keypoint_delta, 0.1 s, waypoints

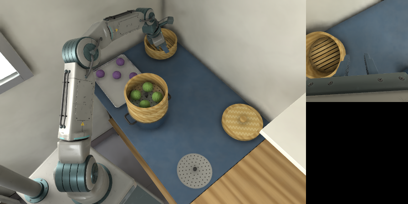R 11 884 830, 38 92 9, 25 -1 -97, 34. Camera 1042, -5 86 51, 100 5 0

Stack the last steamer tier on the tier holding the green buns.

R499549545512491514520492516
